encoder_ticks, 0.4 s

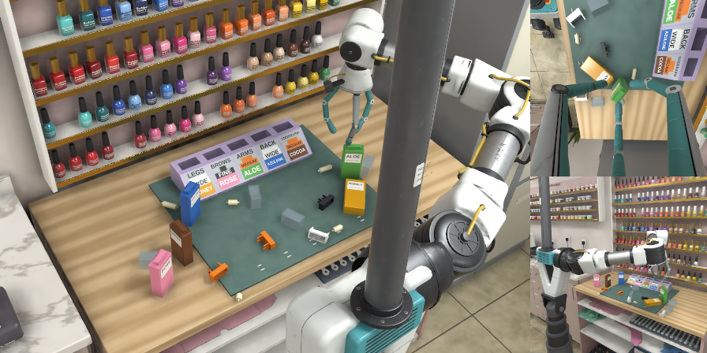R joints 123 71 -109 104 100 -94 63, 540 -455 179, 0 1 -100, 85 -52 -1, 50, tips 0 -31 199, 27 15 199, -27 16 199. Torso joints 290. Base. Camera -329 477 1192, 58 -45 -68, -59 -81 4
3443,2859,805,3236,3190,973,2770,50,0,-31,199,27,15,199,-27,16,199,290,0,0,2048

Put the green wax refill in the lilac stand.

3408,2873,797,3193,3156,999,2781,49,0,-32,200,27,15,199,-27,15,199,290,0,0,2048
